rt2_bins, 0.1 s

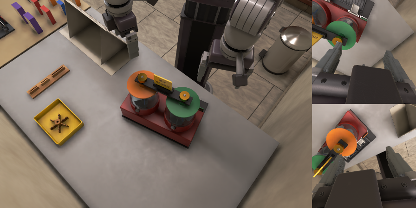R 346 -216 1164, 0 1 -100, -72 -70 0, 94. L 401 76 1164, 0 0 -100, -5 100 0, 94. Base. Camera 756 -5 1667, -42 -12 -90, -27 96 0

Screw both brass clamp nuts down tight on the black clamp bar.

0 128 128 128 128 128 128 0 128 128 128 128 128 128 0 128 128 128
